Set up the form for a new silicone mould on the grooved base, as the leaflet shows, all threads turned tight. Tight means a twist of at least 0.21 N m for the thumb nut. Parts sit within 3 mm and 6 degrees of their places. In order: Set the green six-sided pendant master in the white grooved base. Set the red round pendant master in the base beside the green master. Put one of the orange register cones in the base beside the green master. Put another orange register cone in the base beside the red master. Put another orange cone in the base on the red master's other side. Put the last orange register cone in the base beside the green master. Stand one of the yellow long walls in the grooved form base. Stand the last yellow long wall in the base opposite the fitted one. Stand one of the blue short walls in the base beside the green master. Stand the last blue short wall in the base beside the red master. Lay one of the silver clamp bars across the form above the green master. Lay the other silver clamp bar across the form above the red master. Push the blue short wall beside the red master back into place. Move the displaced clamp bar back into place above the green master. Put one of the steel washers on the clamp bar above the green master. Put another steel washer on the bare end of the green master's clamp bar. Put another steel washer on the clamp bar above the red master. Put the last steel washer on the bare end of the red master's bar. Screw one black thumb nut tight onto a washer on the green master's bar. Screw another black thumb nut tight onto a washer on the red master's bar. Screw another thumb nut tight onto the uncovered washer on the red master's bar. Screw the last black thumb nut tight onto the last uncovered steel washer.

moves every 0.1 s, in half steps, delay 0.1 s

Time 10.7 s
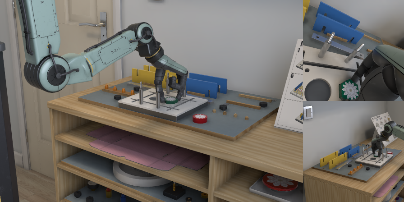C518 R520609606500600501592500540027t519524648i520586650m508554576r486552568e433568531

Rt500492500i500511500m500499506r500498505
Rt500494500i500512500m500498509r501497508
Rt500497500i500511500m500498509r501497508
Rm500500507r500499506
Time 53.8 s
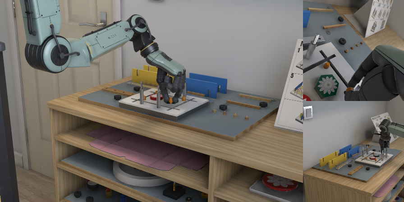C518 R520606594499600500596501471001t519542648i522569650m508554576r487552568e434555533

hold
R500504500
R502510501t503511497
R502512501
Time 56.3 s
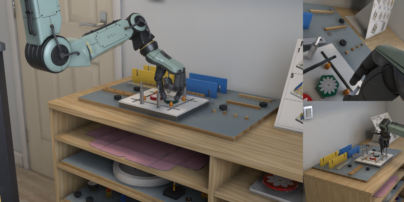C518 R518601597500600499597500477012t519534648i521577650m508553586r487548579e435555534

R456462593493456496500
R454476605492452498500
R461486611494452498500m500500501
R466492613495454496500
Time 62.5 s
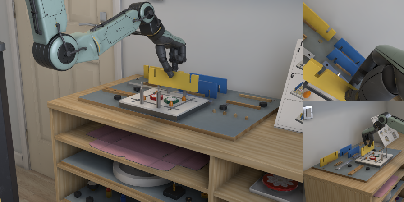C518 R522594623518598496567491574000t519544648i522566650m508554576r487552568e438555537

R500512500
hold
hold
R496502499500504494500
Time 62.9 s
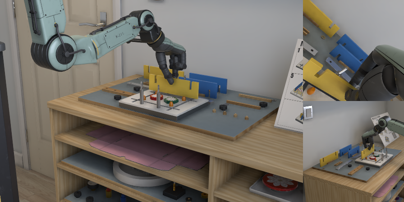C518 R523597623519598496567490574000t519544648i522566650m508554576r487552568e438555537

R494506500500506487500
R496508501
R498510499499500497500
R497508501
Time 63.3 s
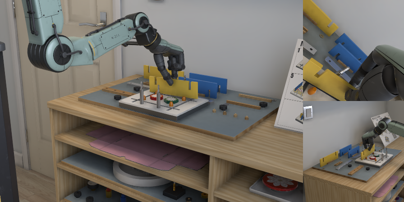C518 R522598623524597495568487572000t519544648i522566650m508554576r487552568e436555535

R497506503
R497506501503500503500
R501506498505500506500
R503506497503500505500
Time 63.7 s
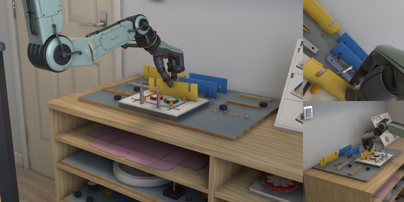C518 R522600623523597496568487572000t519544648i522566650m508554576r487552568e436555535

R504504499503500503500
R503502499
hold
hold
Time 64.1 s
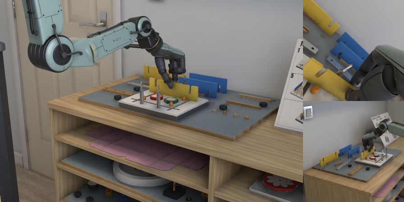C518 R522601622521598497568487572000t519544648i522566650m508554576r487552568e436555535

hold
Rt502509497i502491497
Rt501503499i501497499
Rt500499500i500501500
R500502500
Rt500499500
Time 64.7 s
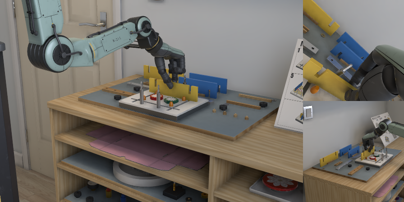C518 R522601622521598498568487572000t519543648i522567650m508554576r487552568e436555535

Rt500499500i500501500
Rt500497500i499503500
Rt500493500i498509499m500499503r500498503
Rt500493500m500499504r500497507
Rt500496500i499506500m500499509r500497508
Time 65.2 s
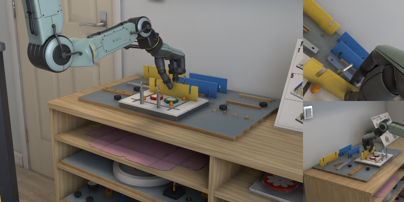C518 R522601622521598497568487572006t519538648i521573650m508554577r487551569e436555535

Rm500499505r500498507
Rr500499505
R500496500m499500503r500500504
R500484500m499501504
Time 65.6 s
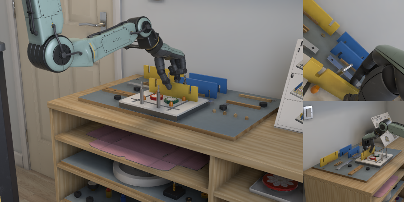C518 R522601622521598497568487572010t519535648i521577650m509552584r487548577e436555535

R499468502
R500446515499500502500m500500503
R498432533501500504500m500500502
R495442568506500508500
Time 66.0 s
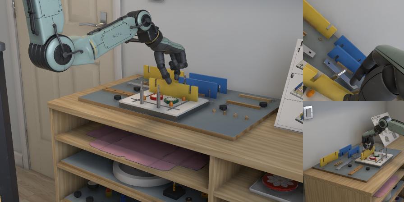C518 R522594624521598498568487572010t519535648i521577650m508553588r487548580e437555536

R492464598507498513500m500500501
R491482615507498513500
R490494618508498513500
R489504616510498514500
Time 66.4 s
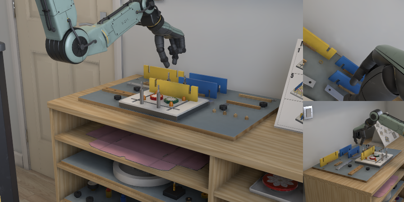C518 R520585647512599503569490572010t519535648i521577650m508553589r487548580e448550555

R489512614510498514500
R491518615510498514500
R492522613510500514500
R491524602511500512500
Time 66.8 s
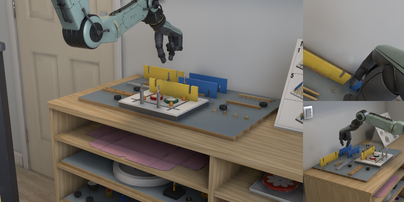C518 R518588673501600509569493572010t519535648i521577650m508553589r487548580e456542572

R493524590509498511500
R494526573508498509500
R496530558508500507500
R497528537
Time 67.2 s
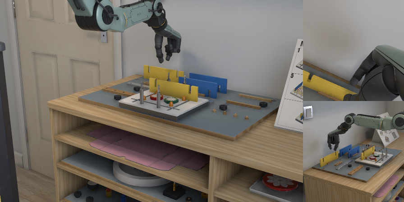C518 R516594692492599514569495573010t519535648i521577650m508553589r487548580e462532585

R500518515
R500512500
hold
hold
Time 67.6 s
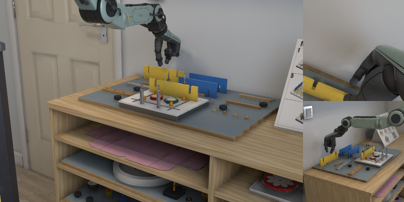C518 R515597696491598516569494572010t519535648i521577650m508553589r487548580e462530587

hold
hold
R501510503
R501520504501500503500
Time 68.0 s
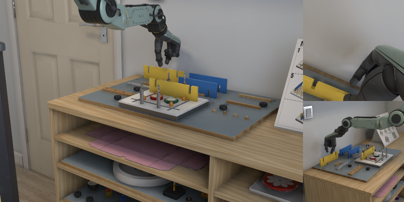C518 R516597696492598516569494572010t519535648i521577650m508553589r487548580e462530587

R499524502
R500522500
R499520502
R499516502
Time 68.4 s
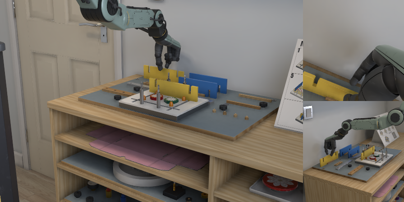C518 R516603696490598516569495572010t519535648i521577650m508553589r487548580e463528589

R500512500
R501508498
R501504498
R500502500
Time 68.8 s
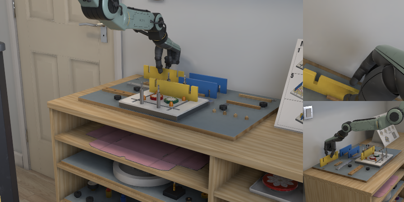C518 R516605696491598517569494572010t519535648i521577650m508553589r487548580e464528589

hold
hold
Rt500501500i500498500
Rt500504500i500495500
hold
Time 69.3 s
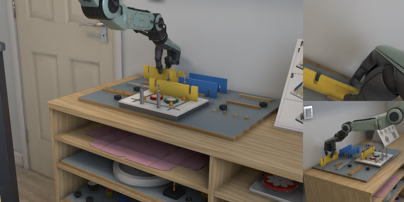C518 R516605696491598517569494572009t519536648i521576650m508553589r487548580e464527589

Rt500504500i501495500
Rt500504500i501495500
Ri501495500
Rt500504500i500495500
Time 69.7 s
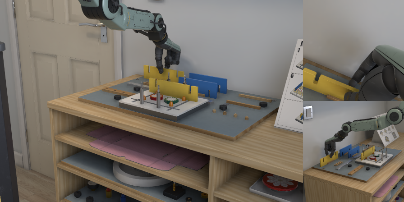C518 R516605696491598517569494572001t519541648i522569650m508553589r487548580e464527589

Rt500504500i500495500
Rt500499500
Rt500504499i501495498r500500499
Rt501509497i502491496m500500496r500500497
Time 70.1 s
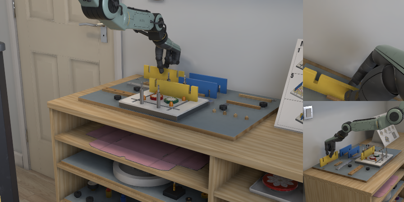C518 R516605696491598517569494572000t519541649i522566651m508553589r487548580e464527589

Rt502514495i502489495r500500496
R500498500m500500496
R500486500t501512496i502488496m500500496r500500497
R501472498m500500496r500500497
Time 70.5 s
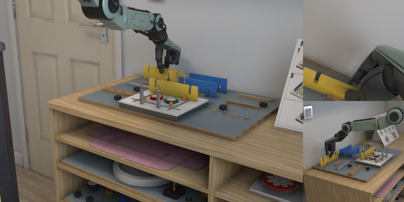C518 R516605696490598517569495572000t520544648i522565650m508553585r487549576e464528589

R500462494m500500496r500500497
R498454487m500500496r500501497
R497450470r500501497
R496452453m500500497r500501497
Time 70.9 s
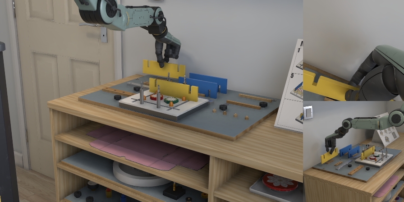C518 R515596694491598517569494572000t519544648i523565650m508553580r487549572e461533583

R495452442m500501497r500501497
R496454432
R495460423
R494464414t502512497m500500499r500502499
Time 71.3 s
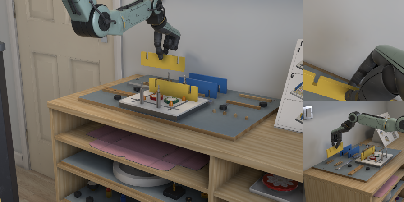C518 R514587682491598517569494572000t519544648i523565650m508554577r487550569e458540574

R493466401
R493468391
R492474384
R491480384
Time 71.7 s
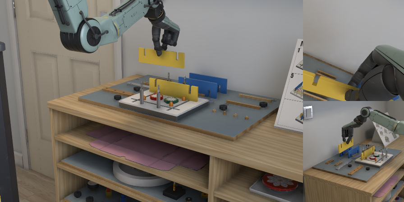C518 R512579661491598517569493572000t519544648i523565650m508554576r487552568e452548559

R491486382
R491494382
R491502382
R491512382
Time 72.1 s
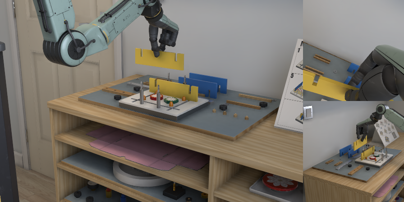C518 R509575632491598517569493572000t519544648i523565650m508554576r487552568e440555538

R491526384
R492546393
R494566412
R495576436498500499500
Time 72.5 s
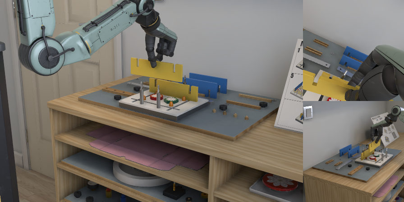C518 R507583607491598517569494572000t519544648i523565650m508554576r487552568e426556525

R497572463
R500554487
R501530498
R501512498t503512496
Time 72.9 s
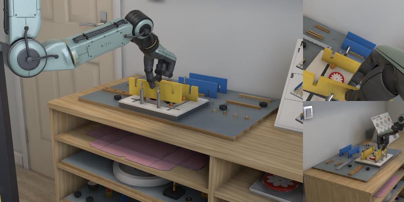C518 R506596600491598517569494572000t519544648i523565650m508554576r487552568e421555523

hold
hold
hold
hold
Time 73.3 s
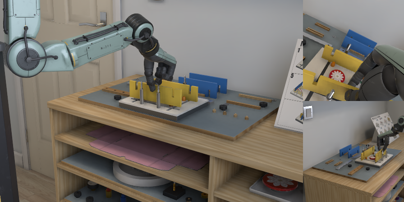C518 R507597600491598517569494572000t520544648i523565650m508554576r487552568e421555523

R497500501497506495500
R496504501496512492500
R496508499
R498510499501504498500
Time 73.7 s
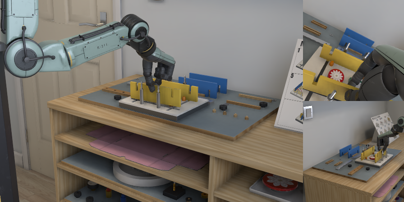C518 R506598600495599515572493569000t520544648i523565650m508554576r487552568e419555521

R497508501
R497506503
R499506502501498503500
R500506500505498506500
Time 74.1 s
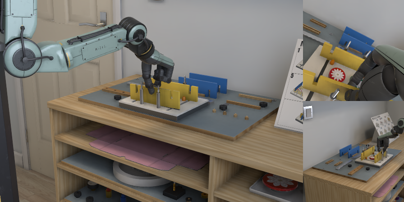C518 R506600601495599516573493568000t519544648i523565650m508554576r487552568e419555520

R503506499
R503506497503500503500
hold
hold
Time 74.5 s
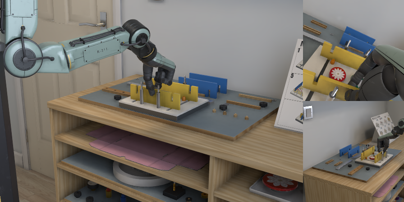C518 R506601600492598518573493568000t520544648i523565650m508554576r487552568e419555521

R500502500t503509497i501491497
Rt501503499i500497499
Rt500499500i500501500
hold
Rt500499500i500501500
Ri500501500
R500500500t500497500i500503500
